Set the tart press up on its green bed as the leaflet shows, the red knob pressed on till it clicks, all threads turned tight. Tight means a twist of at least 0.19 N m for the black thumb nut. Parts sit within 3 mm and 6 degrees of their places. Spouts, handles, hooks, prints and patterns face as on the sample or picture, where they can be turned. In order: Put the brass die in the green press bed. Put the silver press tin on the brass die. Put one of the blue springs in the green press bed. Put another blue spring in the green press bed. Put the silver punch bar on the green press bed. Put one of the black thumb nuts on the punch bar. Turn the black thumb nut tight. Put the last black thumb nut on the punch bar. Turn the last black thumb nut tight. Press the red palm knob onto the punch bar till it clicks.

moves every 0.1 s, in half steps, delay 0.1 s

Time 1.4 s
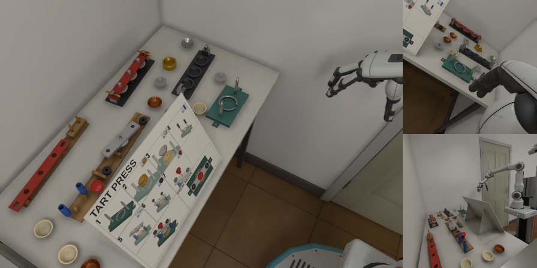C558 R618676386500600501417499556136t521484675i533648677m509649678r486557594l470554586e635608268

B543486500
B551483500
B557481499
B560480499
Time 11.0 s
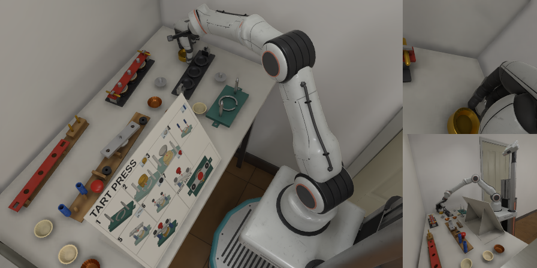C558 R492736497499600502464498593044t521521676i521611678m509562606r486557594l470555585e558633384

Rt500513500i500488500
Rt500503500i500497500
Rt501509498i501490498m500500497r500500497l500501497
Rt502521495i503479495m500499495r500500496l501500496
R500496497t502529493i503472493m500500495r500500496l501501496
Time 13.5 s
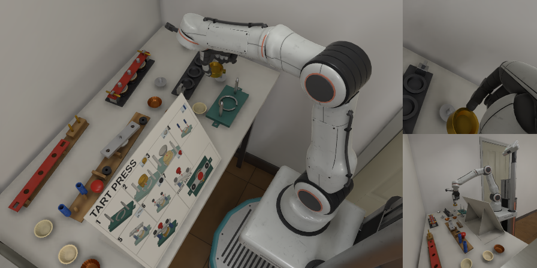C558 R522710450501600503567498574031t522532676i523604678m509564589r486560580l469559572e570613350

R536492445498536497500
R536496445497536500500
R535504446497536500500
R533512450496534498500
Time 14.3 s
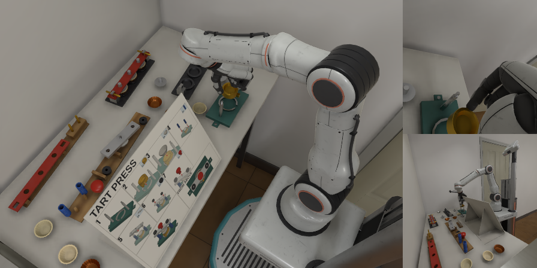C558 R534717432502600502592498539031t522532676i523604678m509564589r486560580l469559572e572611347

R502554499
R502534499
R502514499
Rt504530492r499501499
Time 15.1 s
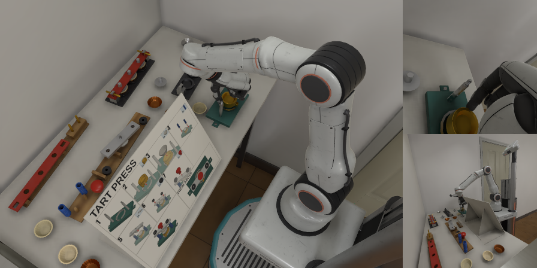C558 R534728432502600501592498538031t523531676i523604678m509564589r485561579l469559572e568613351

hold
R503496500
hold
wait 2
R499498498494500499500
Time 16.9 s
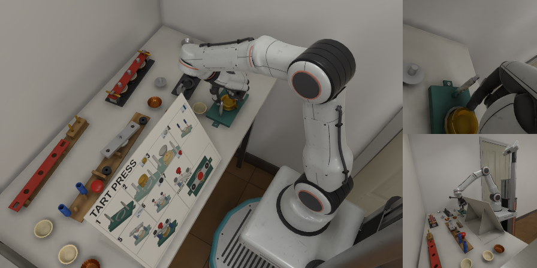C558 R534733432504600495592498539031t523531676i523604678m509564589r485561579l469559572e565615354

Rt500499500
Rt500498500i500501500
Rt500498500i500501500
Rt500493500i500505500m500499502r500499502l500499502
Rt499493500i500507500m500499508r501496504
Rt499495500i499504500m500497510r500498509l500499506
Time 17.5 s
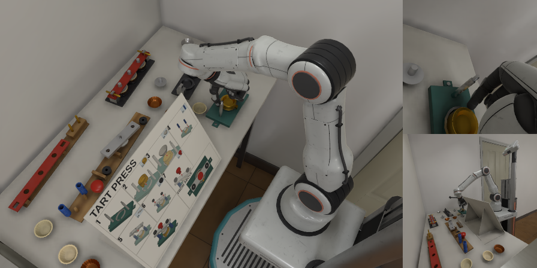C558 R534732432504600495592498539038t523527676i522608678m509564590r485560580l469559572e565615354

Ri499500500m500499510r500499506l501497509
R502498499m500500507r500500504
R502490499m500501505r500500503l501500504
R502480499r500500503l501500503
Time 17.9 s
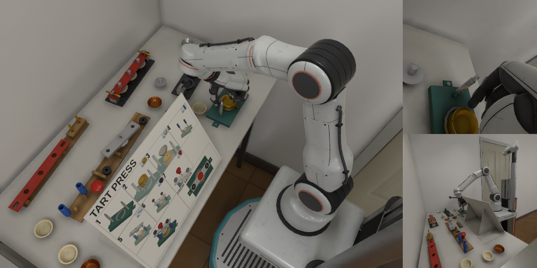C558 R534732432504600495592498539043t522522676i521611678m509562602r486558588l469556581e565615354

R500468500m500500502r500500503
R500462500r500500503
R502468499r500500503
R502478499
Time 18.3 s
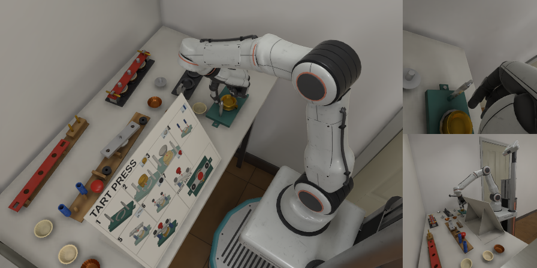C558 R534726432504600495592498539043t522522676i521611678m509562605r486557592l470556584e567614352

R503488500t499500500
hold
hold
hold
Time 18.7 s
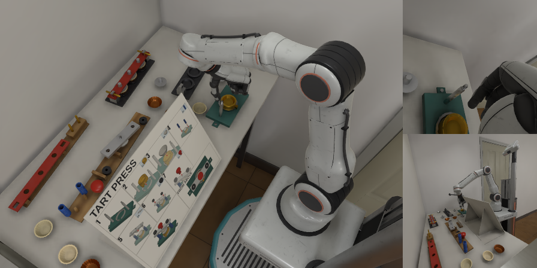C558 R534724432504600495592498539043t521522676i521611678m509562606r486557594l470556584e568613352

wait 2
Rt500496501i501506501m500500506
Rt500485502i504514502m499502528
Rt500473501i506528501m498531558
Rt500470498i508525499m499576561
Rt500479497i509520497m501573538
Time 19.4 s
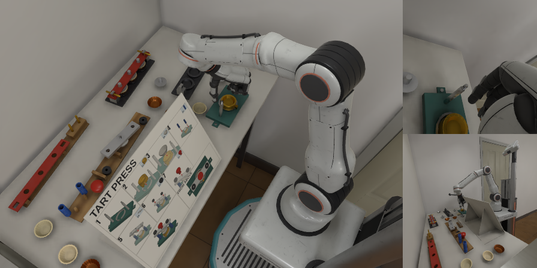C558 R534724432504600495592498539071t521505678i525629680m507567640r486557594l470556584e568613352

Rm502552510
Rm502521500
hold
R500498500t500502501i500497501m500496500
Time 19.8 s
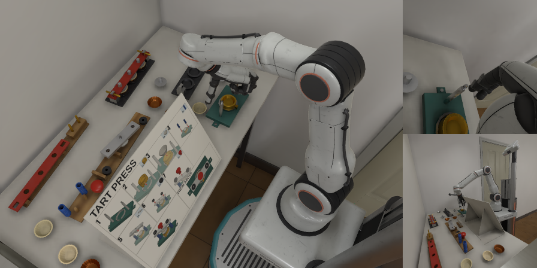C558 R534724432504600495592498539136t521485675i534648677m509646678r486557594l470556584e568613352

R498488504500496500500t500508501i500492501m500488500
R494478512500490500500t500512501i500488500m500488500
R488474524498480501500t501513501i500492499m500488500
R483478538497472500500i500496498m500488500
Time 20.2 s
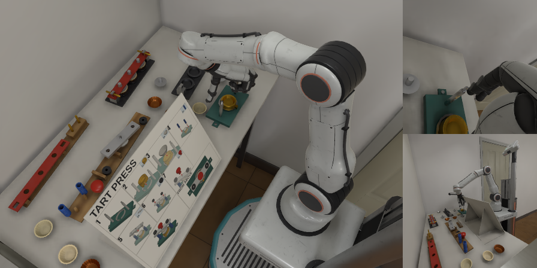C558 R533721433504600495590498543125t521491676i534638680m509637678r486557594l470556584e568613351

R479482546499466498500i500494499m500488500
R478486547499462498500t499503498i500502500m500488500
R476488548500462500500t499508499m501500500
R475488549500462500500t500511500m502501500
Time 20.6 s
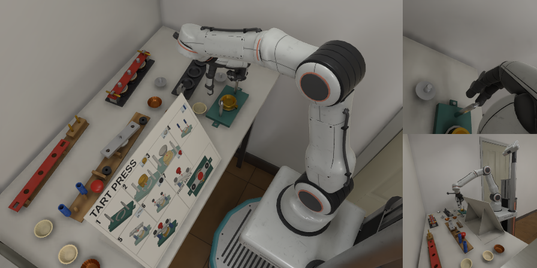C558 R530718442507600494578498563106t522501677i534632678m507626678r486557594l470556584e568614352

R478494547500462500500t500512500i500501500
R478492544500462500500t500512500m500502500
R478494544500462500500t500510500
R479496546501462502500t500501500i500496500m500496499
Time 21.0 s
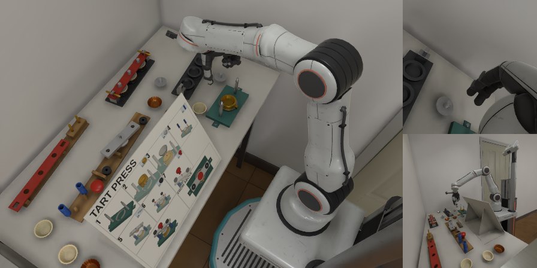C558 R524716452510599495557499582095t521516677i534637678m509627678r486557594l470556584e568614354

R478498547503464500500t501511499i500489501m500489499r500500497l501500498
R479498546503464500500t500501500i500496500m500496500r500499500l501500500
R479498546500464500500t500501500i500495499m500494500r500500501l500500501
R479498546500462500500i500492499m500495500
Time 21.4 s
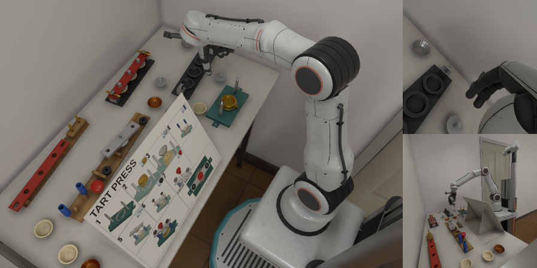C558 R519716463512599497532499595078t522525676i534629679m509619677r486557592l470556583e567615357

R478500544503462500500i500488500m500495500
R479500546503462500500i500487500m500495500
R479500546501462502500t500502500i500498500m500498500
R479502546501464502500t501518498i499494500m500491499r500500497l501500497
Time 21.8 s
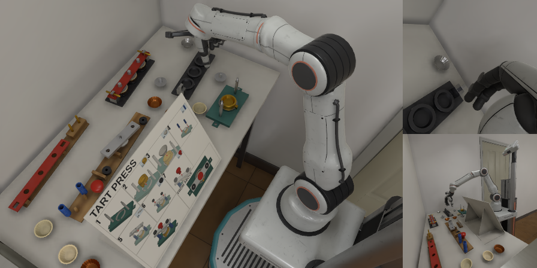C558 R514716473514599500504499600072t522522677i534617678m509614678r486557594l469556585e567617361

R479502546503464500500t499500500i500498500m500498500r500499500l501500500
R479502546503464500500t499495500i500495500r500500501
R479504546503462500500
R479506546501462502500
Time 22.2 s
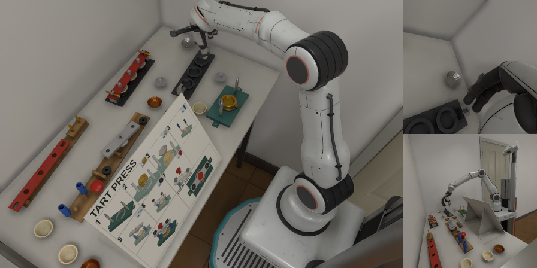C558 R510717483515599504477499597064t521526676i533613678m509610677r486557593l470556584e566620367

R478506544501462502500
R479506546504464502500
R481508544504464502500
R481510544501464502500
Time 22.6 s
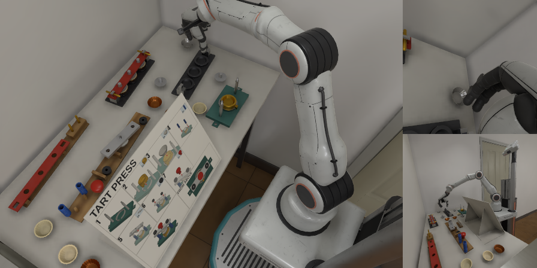C558 R505718493514599509451499587067t521523676i533611678m509611677r486557594l470556585e564624375

R479514546501464502500
R479516546502462503500
R479518546502462503500
R481522544502464503500
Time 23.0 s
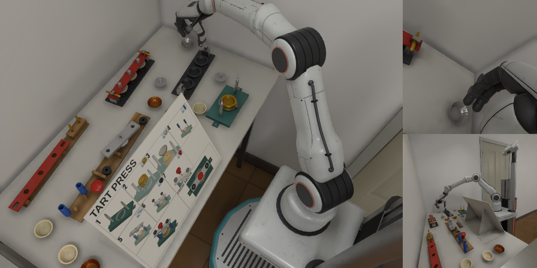C558 R500721504512598513429499570067t521522676i533611678m509611677r486557594l470556585e563632385

R481530542501466502500
R483536538501470502500
R488534524502480503500
R494528509502490503500
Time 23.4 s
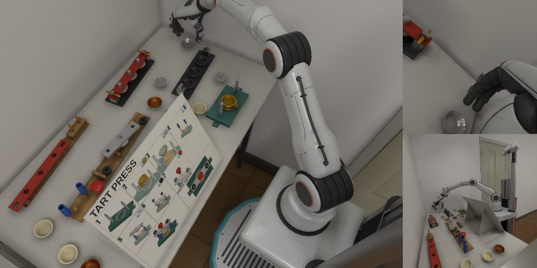C558 R496728513509598517413499550067t521522676i533611678m509611677r486557594l470556585e561645397

R498514501501496502500
R500502500
hold
hold
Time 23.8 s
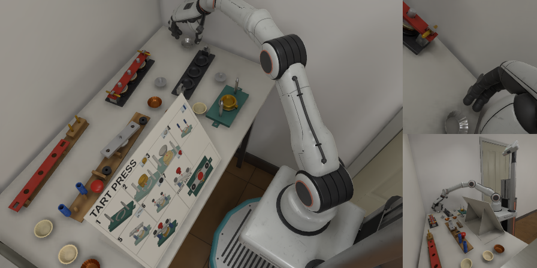C558 R495732515507598518411498545067t521522676i533611678m509611677r486557594l470556585e561649399

R501506494501500502500
R500514493
R500522493
R499522496
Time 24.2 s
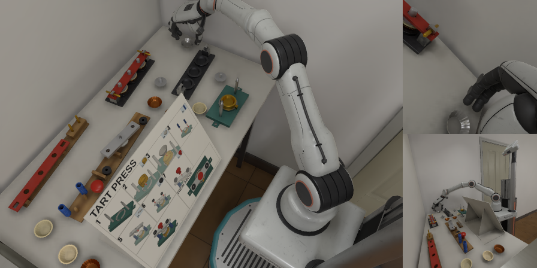C558 R495733515507598518411498545067t521522676i533611678m509611677r486557594l470556585e561648399

R502518496
R500512497
hold
R500500497
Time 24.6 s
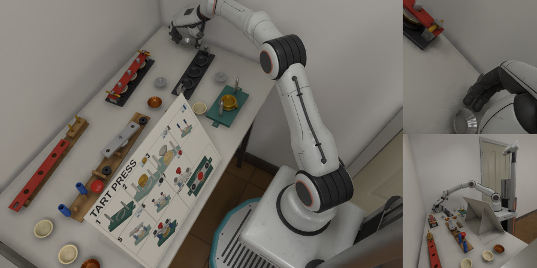C558 R495738514506598518411498545067t521522676i533611678m509611677r486557594l470556585e561649399

hold
hold
R502498499498498501500t501502500i500497500m500498500
R502498499495498504500t501503500i500498500m500499500r500500499
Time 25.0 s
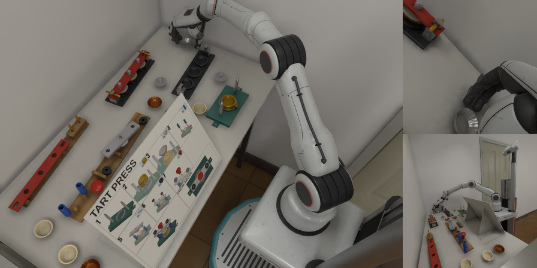C558 R494738514506598518411498545067t521523676i533611678m509611677r486557594l470556585e561649399

Rt501511499i500495499m500495499r500500496l500500497
Rt500501500i500499500m500499500r500500499l500499500
Rt500507500i500495500m500496500r500500498l500500498
Rt499495501i500501501m500501501r500500502l500500502
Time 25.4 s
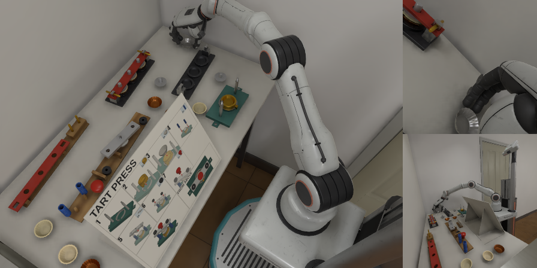C558 R495738514505599516410497544057t522528676i533607678m509607677r486557592l470555584e561651400

Rl500500501
Rt500495500
Rt500505500i500494500m500495500
Rt500506500i500494500m500495500
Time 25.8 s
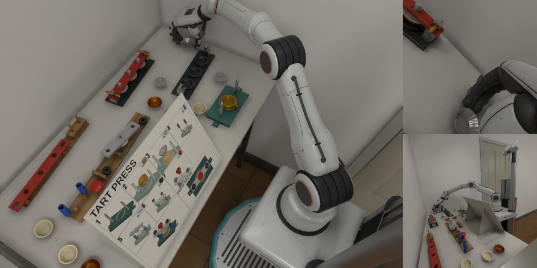C558 R495738514505599516411497545061t521525677i533607678m509608678r486557593l470555584e561651400

Rt500505500i500495500m500495500
Rt500502500m500499500
Rt500503499i500499499m500499499r500501497l501501497
Rt500504499i500498499m500498499r500500496l501501496
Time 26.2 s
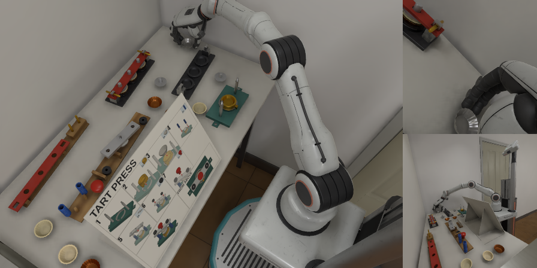C558 R495738514505599516411497545051t521530677i533601678m509603678r486557593l470555584e561651400

R501492494r500500496
R500480487500498500500m500497500r500501496l500501497
R499466468500494500500
R497460442498488501500l500500498
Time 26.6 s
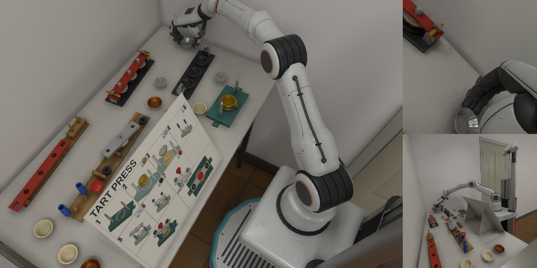C558 R494736513505599516410497544049t521531676i533601678m509603678r486558588l470557580e561649400

R498460421497482500500r499500499
R502462406496478501500
R504464399496476501500
R512468396494476499500
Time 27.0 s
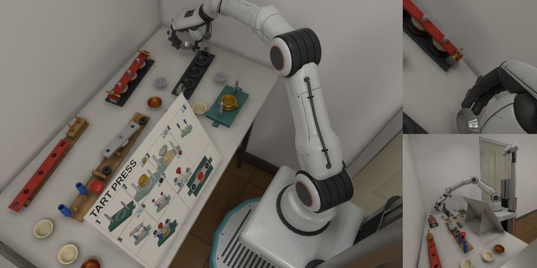C558 R494728496502599516405497531049t521531676i533601678m509603678r486558587l469557578e564637390

R517472397493474500500
R526476395493472500500
R534478399492474499500
R542480400492474499500
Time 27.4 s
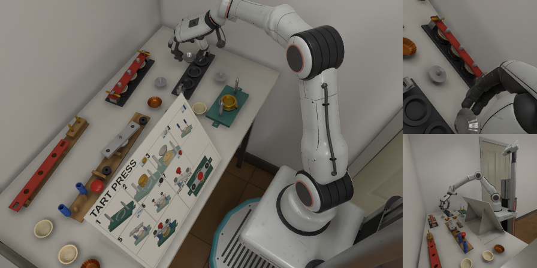C558 R498722474499599514401497512049t521531676i533601678m509603678r486558587l469557578e569625378

R550482407492472499500
R558486411492472499500
R565490413492472499500
R572494416492472499500
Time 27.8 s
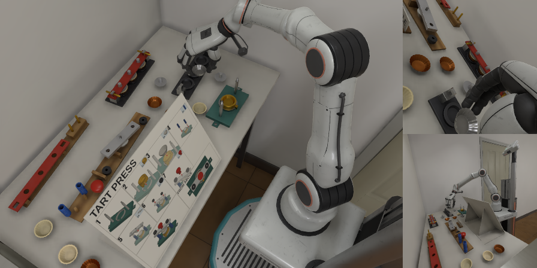C558 R509719454496599511400497493049t521531676i533601678m509603678r486558587l469557578e576617366

R577500422492474496500
R581508429492476496500
R579516438492476496500
R570526450493480498500
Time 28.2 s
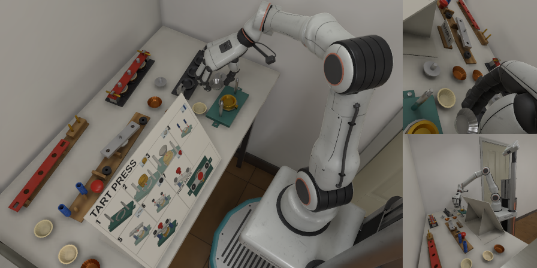C558 R525720438495600508403497474049t521531676i533601678m509603678r486558587l469557578e582613357

R553532465493486498500
R533532480495492496500
R514524492
R505510496498498497500
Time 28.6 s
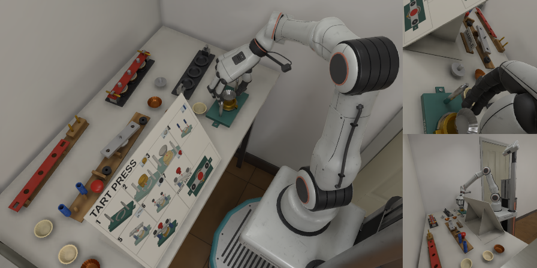C558 R535726432495600505406497465049t521531676i533601678m509603678r486558587l469557578e584612356

hold
hold
hold
R500502497505500504500
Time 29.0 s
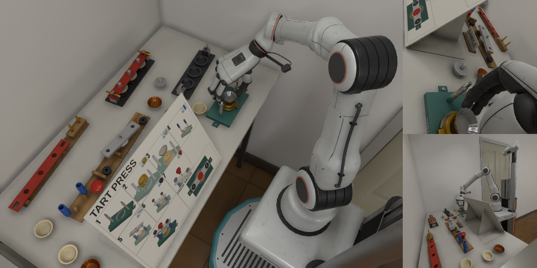C558 R535727431496600504406498465049t521531676i533601678m509603678r486558587l469557578e584612357

R500504497512500506500
R502508496515500506500
R500510497515500506500
R500512497511500504500
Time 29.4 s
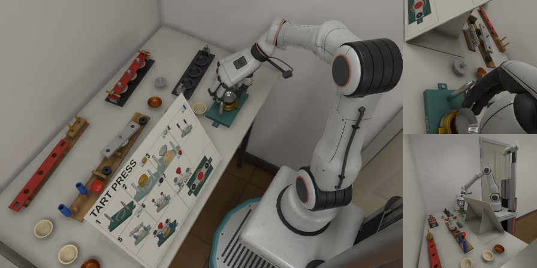C558 R535728432492599512406497465049t521531676i533601678m509603678r486558587l469557578e585612354

R502510499
R502506499
hold
hold
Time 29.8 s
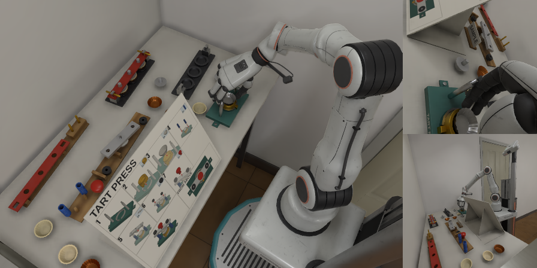C558 R535730432491598515406497465049t521531676i533601678m509603678r486558587l469557578e585611353

hold
Rt500502500i500499500m500499499
Rt501500500i501500500m500499500
Rt500499500i500501500m500501500
Rt500498500i500502500m500502500
Rt500498500i500503500m500503500
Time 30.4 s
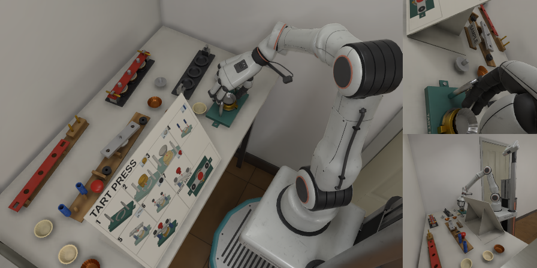C558 R535730432491598515406497465051t522530676i533601678m509604678r486558587l469557578e585611353

Rt500497500i500503500m500503500
Rt500495500i500507500m500505500r500500503l500500502
Ri500507500
Rt500497500i500507500r500499504l500500502
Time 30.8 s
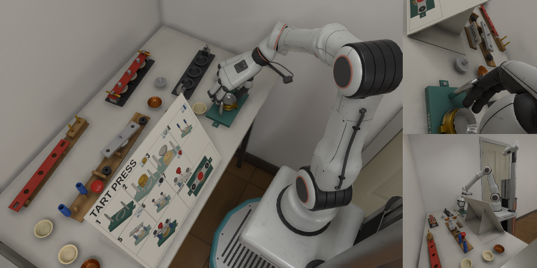C558 R535730432491598515406497465061t521526676i533607678m509608678r486558588l469557579e585611353

Ri500502500r500500503l501500502
R496492498i500499500r500500503l501500502
R490478497r500500503l501500502
R474462495499500498500l500500502
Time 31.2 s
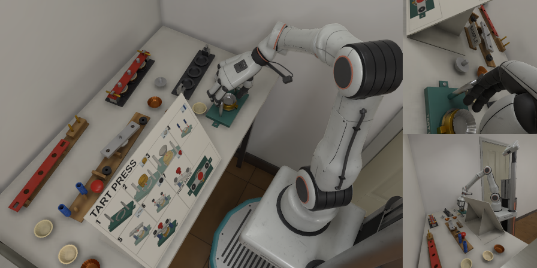C558 R534729431491598516406497465065t521524676i533610678m509610678r486557592l469556582e585611353

R449454489496500498500l500499502
R425454484495500496500
R409460479495498496500l501499501
R402468473495498496500
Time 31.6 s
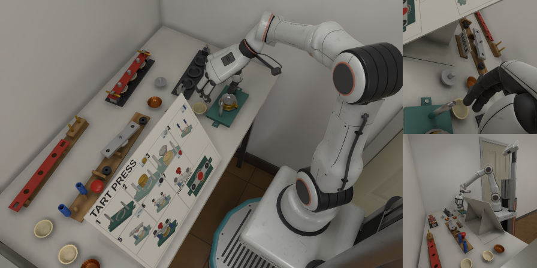C558 R522720429493599513407498465065t521524676i533610678m509610678r486557594l469556584e584610349

R402474469495500496500
R401476465496500498500
R401480462496500498500
R400482458494500499500
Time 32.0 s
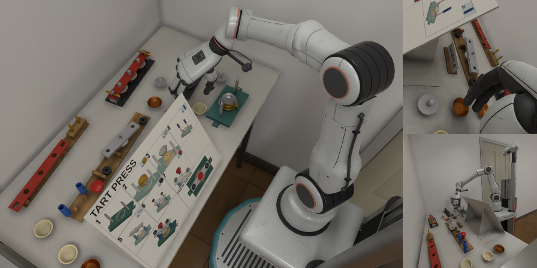C558 R500714422498600509407501464065t521524676i533610678m509610678r486557594l470555585e579611349

R402486456494498499500
R405488454494498499500
R406490448493500498500
R408492444494500499500
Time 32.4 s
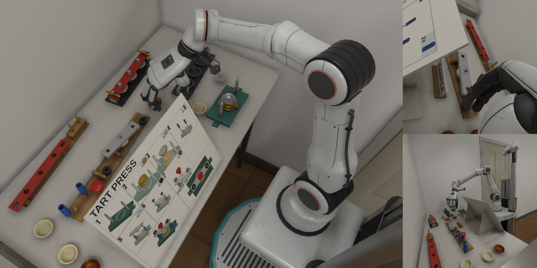C558 R479712412501600505407503463065t521524676i533610678m509610678r486557594l470555585e572612351

R409496443496500498500
R413498441494500499500
R415500437494500499500
R421504439494500499500
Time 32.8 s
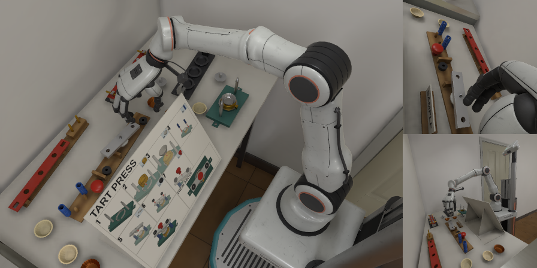C558 R459711399505600501407505463065t521524676i533610678m509610678r486557594l470555585e563615353

R428508441494500499500
R444512452496500498500
R465514467
R482512483
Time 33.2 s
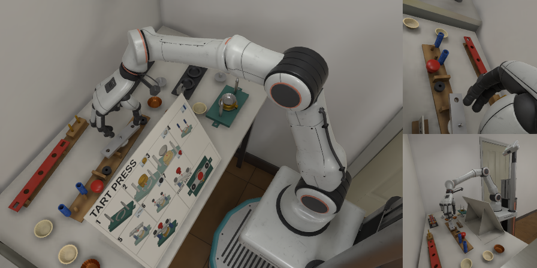C558 R445713387508600498407507463065t521524676i533610678m509610678r486557594l470555585e554619353

R496504495498500504500
R503500500
hold
hold
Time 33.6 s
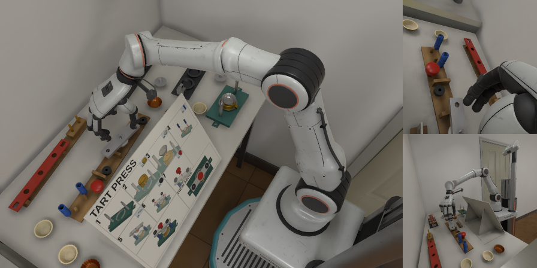C558 R444714386507600497407505463065t521524676i533610678m509610678r486557594l470555585e552619353

hold
hold
R504500502
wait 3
R497492492500498500500t500505500i500495500m500494500
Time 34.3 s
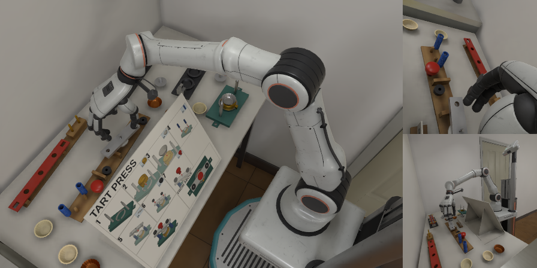C558 R444714386506600497407505463065t521524676i533610678m509610678r486557594l470555585e553619353

R490488480500494500500t500511500i500490500m500489500
R478488461501490502500t500511500i500489500m500488500
R468490444501486504500t500509500i500490500m500495500
R458492431499480506500t500502500i500496500m500496500
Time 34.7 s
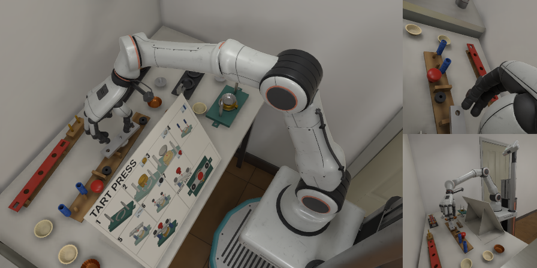C558 R440713380506600498409504458043t522534676i533599678m509598678r486557594l470555585e551620352

R454494422499478506500t500502500i500497500
R451500419500478507500i500499500
R449502416499478508500t501510498i500495499m500495498r500500497l500501497
R451506419498478507500t500501500i500501500m500499500r501500500l501500500
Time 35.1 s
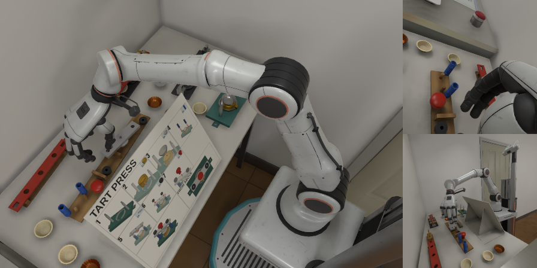C558 R429712364502600499417501444037t522537676i533595678m509596678r486557594l470555585e546622349

R453510421498478507500t500506499i500497500m500497499r500500498l500500499
R458516431498482507500t499496501i500502501m500502501r500500501l500500502
R466518445498486507500l500500501
R479518466498490504500
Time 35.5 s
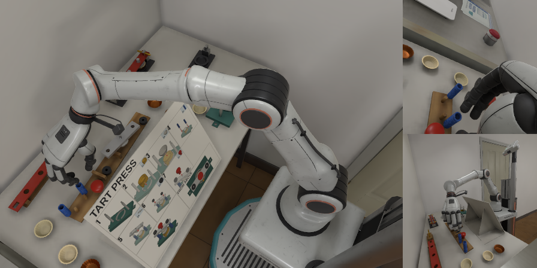C558 R419715347499600498427498432032t522540676i533594678m509594677r486557593l469556584e537627346

R490516480r500500501
R498510494
hold
hold
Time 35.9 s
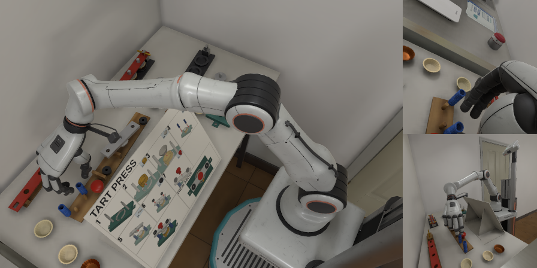C558 R416719343498600498429497429036t521538676i533595678m509595678r486557594l470555585e534629345

hold
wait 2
R503506500500498503500
R504518499
R506528501
